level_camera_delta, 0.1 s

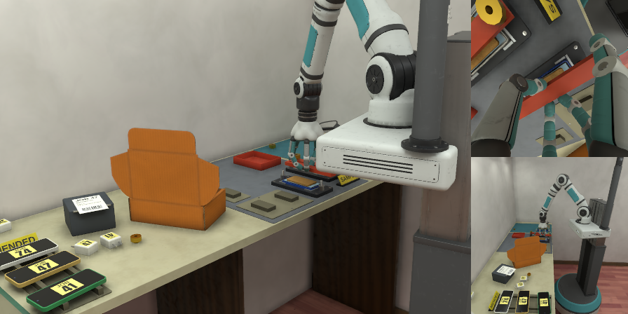R 216 523 1652, 0 100 -1, -72 -1 -70, 26, tips 0 -21 146, 89 -29 145, 13 17 146, -12 17 146, -92 -30 144. Base. Camera 600, -1 28 96, 100 3 0

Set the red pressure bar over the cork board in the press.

R500502500501500500485t500518490i500500500m496485493r504486493l500500500 B500500500
